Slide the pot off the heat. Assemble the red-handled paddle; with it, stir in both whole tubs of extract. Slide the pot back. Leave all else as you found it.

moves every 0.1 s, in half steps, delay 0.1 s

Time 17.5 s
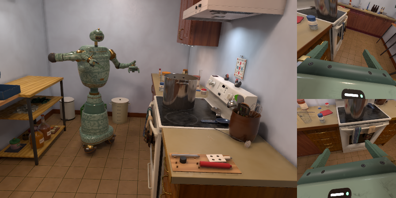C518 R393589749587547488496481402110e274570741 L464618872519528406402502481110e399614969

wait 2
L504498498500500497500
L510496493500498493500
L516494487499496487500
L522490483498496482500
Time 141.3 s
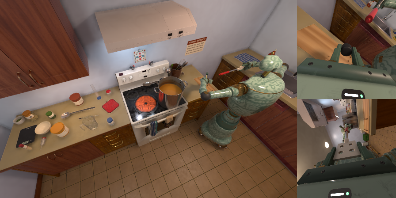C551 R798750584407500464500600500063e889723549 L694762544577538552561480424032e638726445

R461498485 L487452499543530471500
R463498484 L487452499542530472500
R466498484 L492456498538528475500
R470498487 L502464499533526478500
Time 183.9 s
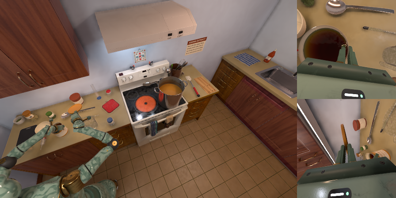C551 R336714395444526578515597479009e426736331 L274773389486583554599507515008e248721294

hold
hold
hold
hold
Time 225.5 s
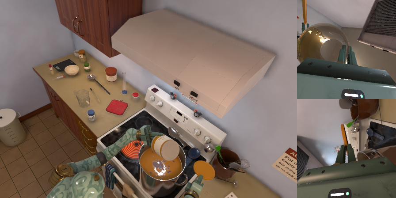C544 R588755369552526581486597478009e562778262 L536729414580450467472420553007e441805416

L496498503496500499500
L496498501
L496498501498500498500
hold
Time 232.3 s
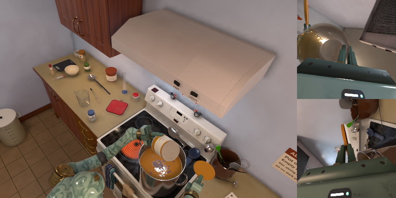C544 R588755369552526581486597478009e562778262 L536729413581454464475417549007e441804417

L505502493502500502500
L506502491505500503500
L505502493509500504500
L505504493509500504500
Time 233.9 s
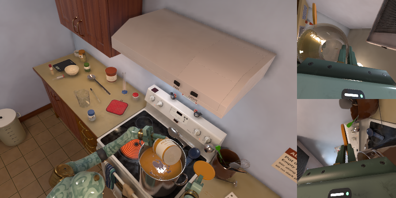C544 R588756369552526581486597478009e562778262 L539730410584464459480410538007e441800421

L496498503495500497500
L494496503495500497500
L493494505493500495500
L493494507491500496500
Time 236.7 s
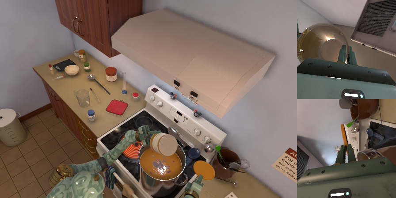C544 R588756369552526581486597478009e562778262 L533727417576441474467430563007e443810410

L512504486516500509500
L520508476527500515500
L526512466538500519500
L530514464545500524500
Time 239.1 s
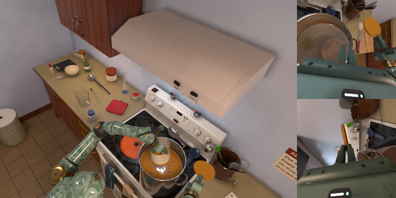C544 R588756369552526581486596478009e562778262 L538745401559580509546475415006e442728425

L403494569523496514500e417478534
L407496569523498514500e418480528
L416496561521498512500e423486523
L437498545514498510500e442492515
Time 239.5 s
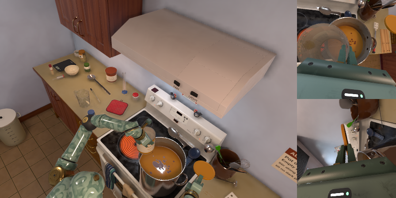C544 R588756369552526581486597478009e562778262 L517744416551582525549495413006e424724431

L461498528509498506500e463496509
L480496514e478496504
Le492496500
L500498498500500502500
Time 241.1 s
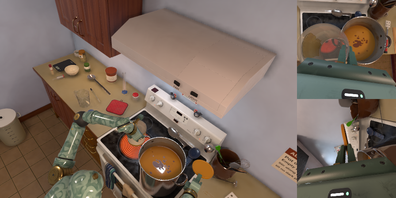C544 R585756372552526581486597478009e559778265 L507744424547583530550503414006e416723435

B499519500
B499523500
B499526500
B499529500
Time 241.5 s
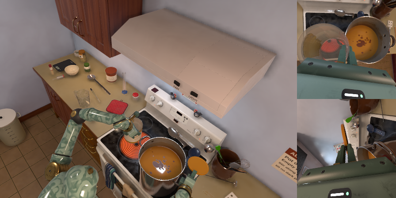C544 R577756379552526581486597478009e551778272 L499744431547583530550503414006e409723441

B499531500
B499534499
B499536499
B498539500
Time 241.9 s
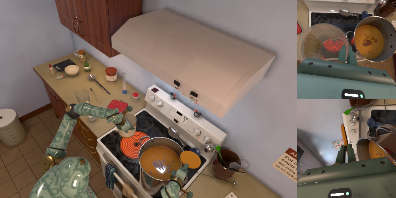C544 R568756387553526581486597478009e540778282 L489743440547583530550503414006e398723452

B498542500
B498544500
B498546500
B498548500
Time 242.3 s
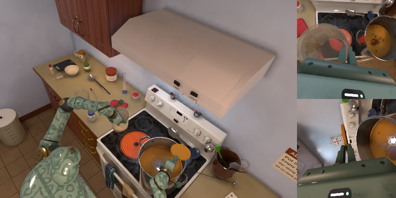C544 R554755400553526581486597478009e526778295 L475744453547583530550503414006e384723465

B498551499
B498552500
B498554500
B498556500
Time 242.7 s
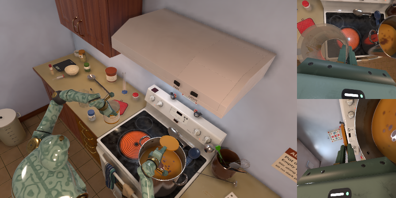C544 R537756416553526581486597478009e509778311 L459743468547583530550503414006e367723481

B498556499
B497558499
B497559500
B497561500
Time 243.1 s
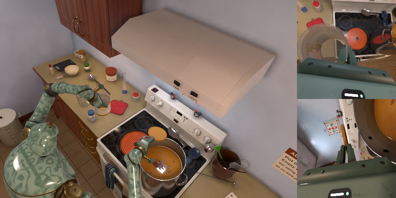C544 R518756433553526581486597478009e489778328 L440744485547583530550503413006e348723498

B498560500
B498562500
B497562500
B497563499
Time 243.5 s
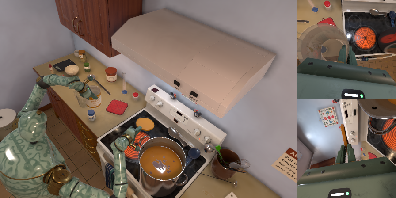C544 R498756452553526581486597478009e469778347 L420744504547583530550503413006e328723517

B498562499
B498562500
B497563500
B497563500
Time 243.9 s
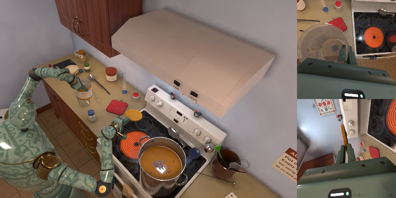C544 R478756471553526581486597478009e449778366 L399744523548583530550503413006e307723536

B497563500
B497562499
B498560499
B498560500
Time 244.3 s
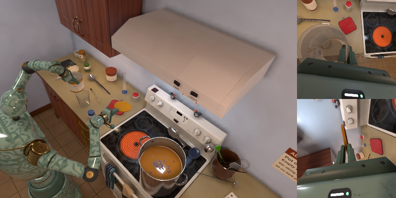C544 R457755489553526581486597478009e428778385 L378744542548583530550502413006e287723555

B497559500
B497558500
L498498498 B498556500
B498554500
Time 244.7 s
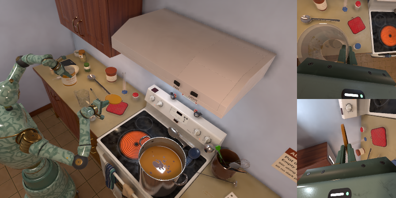C544 R437755507553526581486597478009e409778402 L359743560548583530550502413006e268723573

B498554499
B498552499
B498551500
B498548500
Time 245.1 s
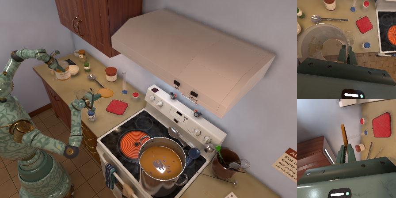C544 R418755525553526581486597478009e392778418 L340744578548583530550503413006e251723589

B498545500
B498543500
B498541500
B498538500
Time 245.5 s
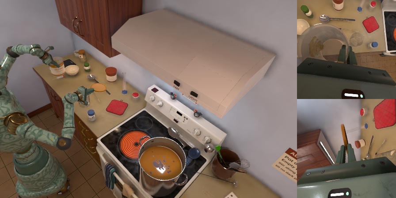C544 R406755537553526581486597478009e377778432 L327744590548583530550503413006e237723602

B499537500
B499534499
B499531499
B499528500
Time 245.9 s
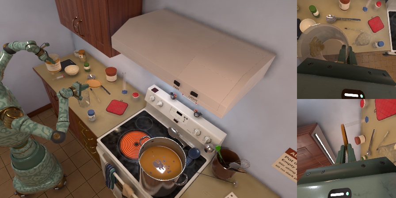C544 R394756548553526580486597478009e366778442 L316744601548583530549503413006e226723613

B499525500
B499522500
B499519500
B499516500
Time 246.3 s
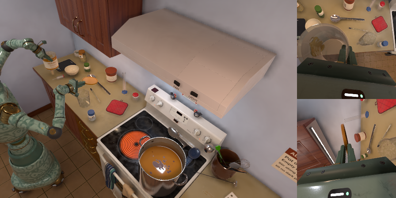C544 R386755555553526580486597478009e359778449 L308744608548583530549503413006e218723620

B499513500
B499510500
B500507500
B500504500
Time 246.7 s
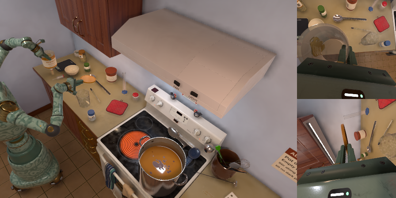C544 R382755559553526580486597478009e355778452 L304744612548583530549503413006e215723623

hold
hold
hold
hold
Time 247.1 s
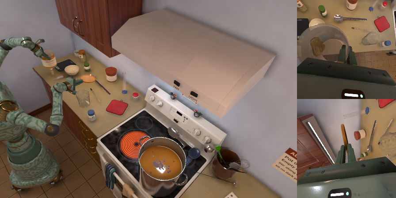C544 R382755559553526581486597478009e355778452 L304744612548583530549503413006e214723623

hold
L498492498505500503500
hold
hold
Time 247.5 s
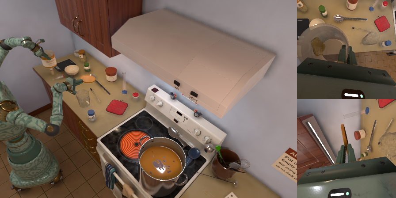C544 R382756559553526580486597478009e355778452 L304743612547583531549505413006e215721622

hold
hold
hold
L498498498
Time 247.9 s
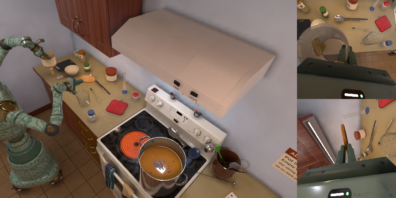C544 R382756559553526580486597478009e355778452 L304743612547583531549505413006e215721622

hold
hold
hold
hold
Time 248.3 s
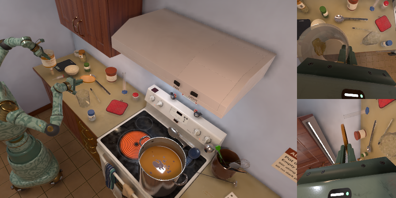C544 R382755559553526581486597478009e355778452 L303743612547583531549505413006e215721622

hold
hold
hold
hold
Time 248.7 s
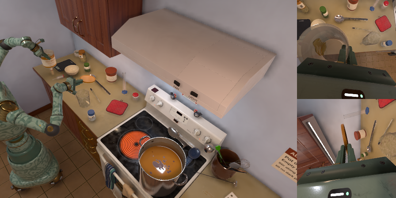C544 R382755559553526581486597478009e355778452 L303743612547583531549505413006e215721622

hold
hold
hold
hold
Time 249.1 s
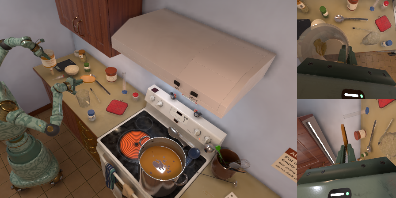C544 R382755559553526581486597478009e355778452 L303743612547583531549505413006e215721622

hold
hold
hold
L505510505
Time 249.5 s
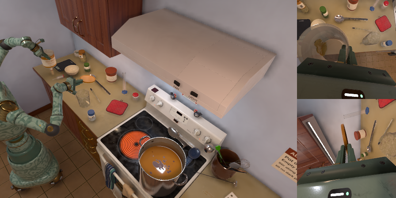C544 R382755559553526581486597478009e355778452 L303743612547583531549505413006e215721622

L510526512
L521550523500498498500
L530570531
L535582536500498498500
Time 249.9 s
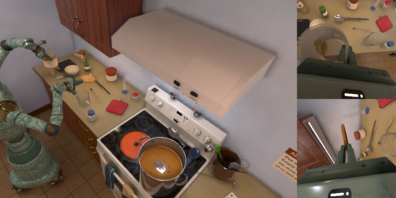C544 R382755559553526581486597478009e355778452 L307751616547583531550504414006e217728625

L538588538500496498500
L538590538
L538588538502498498500
L533586534499498496500
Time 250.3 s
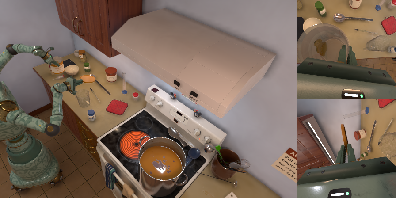C544 R382756559553526580486597478009e355778452 L316771624547582532552503414006e222740628

L530584529
L527580523
L524576518502498500500
L523576514
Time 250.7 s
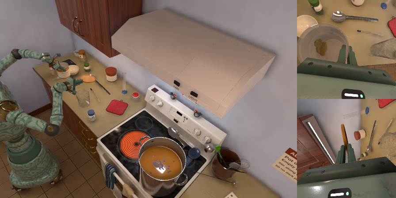C544 R382755559553526580486597478009e355778452 L323790630548582531552502415006e226751629

L521576512
L521576514
L521574512
L519572513
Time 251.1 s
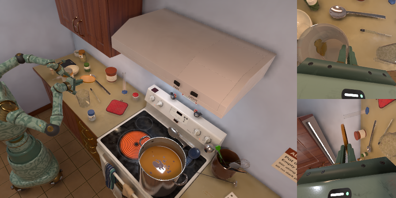C544 R382755559553526580486597478009e355778452 L328807634548582532553502415006e230761627

L516564511
L509546506
L502524502
L498510498
